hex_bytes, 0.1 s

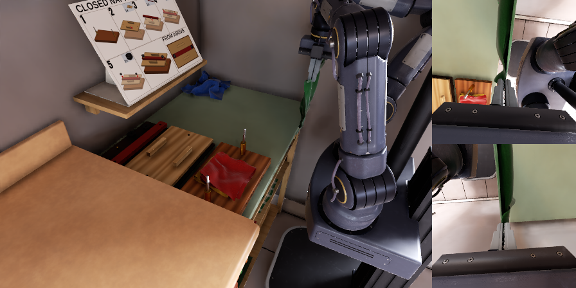R 417 392 1059, 3 100 7, -89 0 45, 2. L 317 390 867, -1 100 0, 89 0 -45, 2. Base. Camera 680, 1 61 79, 100 -1 0

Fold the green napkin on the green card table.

8167E98C7800800800FF57FF8198CF800800800FFF800800800
